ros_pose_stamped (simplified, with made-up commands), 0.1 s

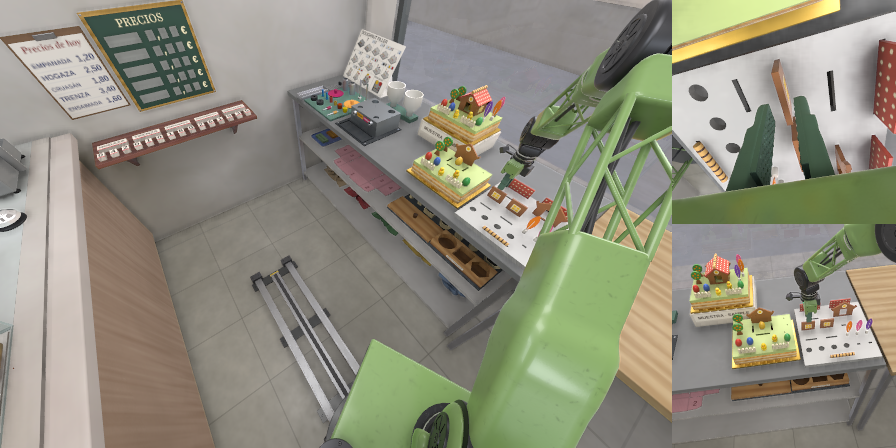R 960 -13 68, 0 0 -100, 89 -46 0, 21. Camera 6 230 761, 54 29 -79, 47 -88 0
pose: {position: {x: 0.9605, y: -0.0128, z: 0.0676}, orientation: {x: 0.853, y: 0.522, z: -0.001, w: 0.002}}
gripper: {position: 0.0210}

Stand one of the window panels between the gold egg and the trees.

pose: {position: {x: 0.9614, y: -0.0123, z: 0.0486}, orientation: {x: 0.853, y: 0.522, z: -0.002, w: 0.002}}
